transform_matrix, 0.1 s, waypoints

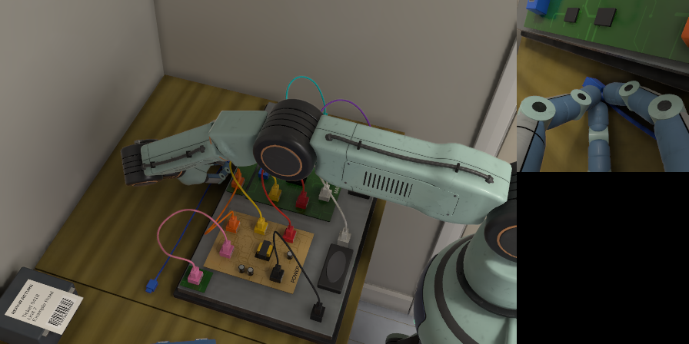R 566 -202 833, -36 -71 -61, 16 59 -79, 5, tips 0 -11 147, 11 3 147, -9 0 146. Base. Camera 192 663 1907, 20 -61 -76, -95 -32 0
matrix: -0.918 0.165 -0.361 0.566 0.385 0.593 -0.707 -0.202 0.098 -0.788 -0.608 0.833; gripper: 0.005; thumb: 0.000 -0.011 0.147; index: 0.011 0.003 0.147; middle: -0.009 0.000 0.146
base: 0.000 0.000 0.000

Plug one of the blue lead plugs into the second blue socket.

matrix: -0.917 0.164 -0.363 0.565 0.385 0.595 -0.705 -0.203 0.100 -0.786 -0.609 0.829; gripper: 0.003; thumb: 0.000 -0.010 0.146; index: 0.006 0.003 0.147; middle: -0.010 0.006 0.147
